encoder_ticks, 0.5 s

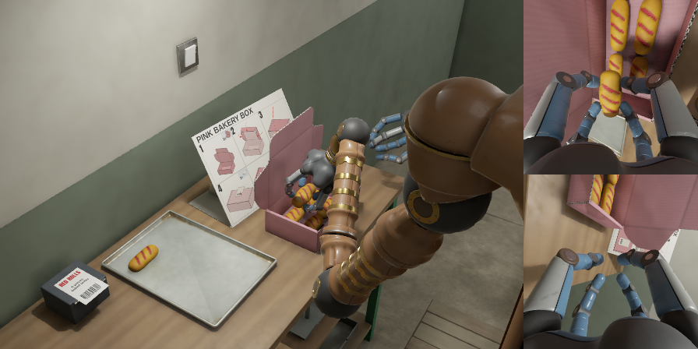R joints 84 41 -86 104 75 -57 4, 723 -300 1001, 57 60 -56, 79 -20 58, 42, tips 0 -31 179, 30 0 179, 0 30 179, -30 0 179. L joints 8 23 -46 107 -7 -108 103, 679 23 972, 44 16 -88, -29 -91 -31, 57, tips 0 37 179, 39 0 179, 0 -39 179, -38 0 179. Torso joints 461. Base. Camera -320 846 1936, 68 -46 -57, -56 -83 0
3002,2510,1068,3228,2907,1401,2096,42,0,-31,179,30,0,179,0,30,179,-30,0,179,2137,2312,1525,3264,1967,823,3225,57,0,37,179,39,0,179,0,-39,179,-38,0,179,461,0,0,2048

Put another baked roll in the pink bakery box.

3003,2509,1067,3229,2906,1401,2096,42,0,-31,178,30,0,179,0,30,179,-30,0,179,2016,2428,1565,3087,2080,863,3302,55,0,36,179,38,0,179,0,-39,179,-36,0,178,461,0,0,2048
